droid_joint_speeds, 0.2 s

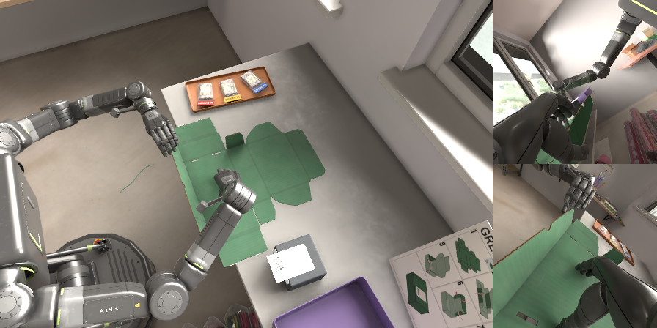R joints 79 15 -49 61 84 -82 -54, 620 -39 775, 2 3 -100, 4 100 4, 96, tips 15 -13 123, 21 106 124, 4 106 125, -13 107 122, -28 104 102. L joints 40 46 -20 95 127 -68 -70, 491 162 822, 9 -71 -70, -7 70 -71, 60, tips 15 -10 124, 21 -84 125, 4 -85 125, -12 -86 122, -28 -87 109. Torso joints 147. Base. Camera 480 -507 1817, 21 45 -87, 92 -40 1

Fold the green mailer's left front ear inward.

[0.00, 0.00, 0.00, 0.00, 0.00, 0.00, 0.00, 0.07, 0.004, 0.012, 0.003, 0.000, 0.000, 0.000, 0.000, 0.000, 0.000, 0.000, 0.000, 0.000, 0.000, 0.000, 0.000, 0.00, 0.00, 0.00, 0.00, 0.00, 0.00, 0.00, 0.37, 0.000, 0.000, 0.000, 0.000, 0.000, 0.000, 0.000, 0.000, 0.000, 0.000, 0.000, 0.000, 0.000, 0.000, 0.000, 0.000, 0.000, 0.000, 0.00]
